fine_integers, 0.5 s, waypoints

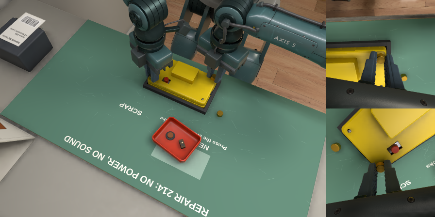R 406 -77 61, 0 0 -100, 43 90 0, 14. L 333 71 61, 1 0 -100, 27 96 0, 15. Base. Camera 756 134 617, -43 -22 -88, -46 89 0
40600,-7750,6106,-6866,-30644,-18,1416,33264,7066,6150,4213,31072,10,1494,0,0,0

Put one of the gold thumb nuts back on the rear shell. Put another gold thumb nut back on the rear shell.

40591,-7762,6110,-21579,-22829,-25,29,33265,7070,6053,19506,24545,-1,0,-23,-8,0
